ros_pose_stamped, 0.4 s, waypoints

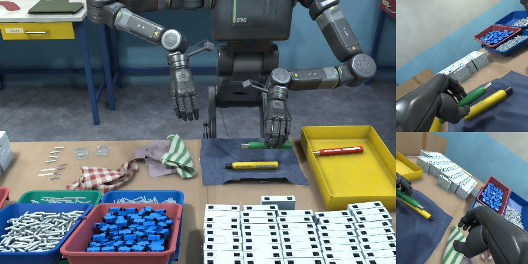R 444 -223 172, 4 14 -99, 99 9 5, 30, tips 15 24 124, 21 69 125, 4 69 125, -13 70 121, -28 72 109. L 483 7 83, 43 -17 -89, -89 5 -45, 17, tips 16 -30 124, 21 -63 125, 5 -62 125, -13 -60 122, -28 -59 109. Base. Camera 1562 -225 808, -85 1 -53, 2 100 -1
right_pose: {position: {x: 0.4436, y: -0.2225, z: 0.1720}, orientation: {x: -0.670, y: -0.739, z: -0.066, w: 0.035}}
right_gripper: {position: 0.0302}
right_thumb: {thumb_x: 0.0149, thumb_y: 0.0240, thumb_z: 0.1243}
right_index: {index_x: 0.0212, index_y: 0.0692, index_z: 0.1254}
right_middle: {middle_x: 0.0038, middle_y: 0.0693, middle_z: 0.1254}
right_ring: {ring_x: -0.0126, ring_y: 0.0698, ring_z: 0.1214}
right_little: {little_x: -0.0278, little_y: 0.0721, little_z: 0.1094}
left_pose: {position: {x: 0.4829, y: 0.0074, z: 0.0831}, orientation: {x: -0.656, y: 0.716, z: -0.215, w: 0.106}}
left_gripper: {position: 0.0172}
left_thumb: {thumb_x: 0.0158, thumb_y: -0.0300, thumb_z: 0.1242}
left_index: {index_x: 0.0212, index_y: -0.0626, index_z: 0.1252}
left_middle: {middle_x: 0.0045, middle_y: -0.0618, middle_z: 0.1253}
left_ring: {ring_x: -0.0127, ring_y: -0.0605, ring_z: 0.1218}
left_little: {little_x: -0.0276, little_y: -0.0593, little_z: 0.1094}
base: {forward: 0.0000, left: 0.0000, turn_left: 0.000}

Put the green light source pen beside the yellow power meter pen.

right_pose: {position: {x: 0.4436, y: -0.2223, z: 0.1719}, orientation: {x: -0.670, y: -0.739, z: -0.065, w: 0.035}}
right_thumb: {thumb_x: 0.0146, thumb_y: 0.0234, thumb_z: 0.1239}
right_middle: {middle_x: 0.0038, middle_y: 0.0703, middle_z: 0.1254}
right_ring: {ring_x: -0.0126, ring_y: 0.0699, ring_z: 0.1214}
right_little: {little_x: -0.0278, little_y: 0.0721, little_z: 0.1093}
left_pose: {position: {x: 0.4810, y: -0.0391, z: 0.0471}, orientation: {x: -0.644, y: 0.716, z: -0.237, w: 0.126}}
left_gripper: {position: 0.0024}
left_thumb: {thumb_x: 0.0150, thumb_y: -0.0431, thumb_z: 0.1202}
left_index: {index_x: 0.0208, index_y: -0.0553, index_z: 0.1231}
left_middle: {middle_x: 0.0047, middle_y: -0.0578, middle_z: 0.1239}
left_ring: {ring_x: -0.0124, ring_y: -0.0581, ring_z: 0.1210}
left_little: {little_x: -0.0276, little_y: -0.0601, little_z: 0.1094}
